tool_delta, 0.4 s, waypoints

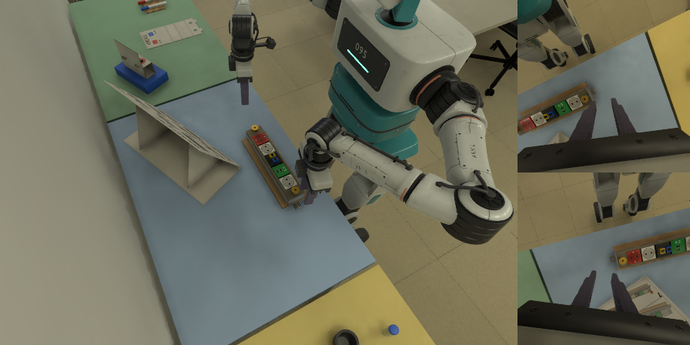R -43 781 796, 0 100 -1, 8 -1 -100, 36. L 139 783 421, -1 100 0, 18 0 -98, 36. Base. Camera 947, 1 85 53, 100 -1 0

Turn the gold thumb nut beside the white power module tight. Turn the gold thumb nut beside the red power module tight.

R497497500501500500500 L501504500499500500500 B500500500
